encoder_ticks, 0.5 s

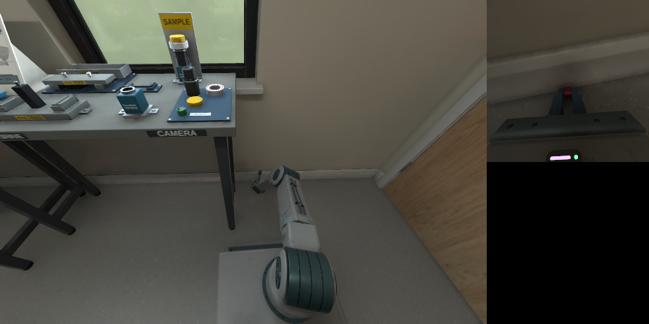R joints 13 100 23 62 20 -32 140, 752 -18 20, 72 -13 -69, -16 -99 1, 15. Torso joints 24. Base. Camera 3 145 1035, 69 -5 -73, -7 -100 0
2197,3191,2315,2748,2276,1687,3640,15,24,0,0,2048

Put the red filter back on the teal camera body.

2237,3084,2332,2950,2265,1597,3654,0,24,0,0,2048
